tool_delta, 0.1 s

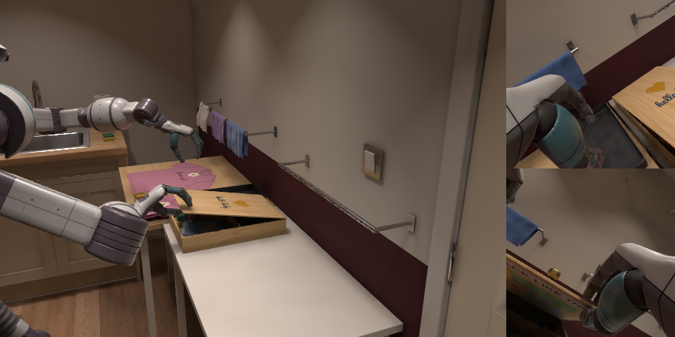R -249 585 1372, 83 47 31, 43 -88 17, 16, tips 21 40 153, 30 76 155, 6 76 155. L -273 501 1703, 22 97 -2, -95 21 -21, 42, tips 21 -27 153, 30 -89 155, 6 -89 155. Base. Camera 1543, 0 31 95, 100 1 0

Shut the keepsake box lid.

R500500500500500500501t499500500i500501500m500501500 L515503501497499502499t500500500i500500500m500500500
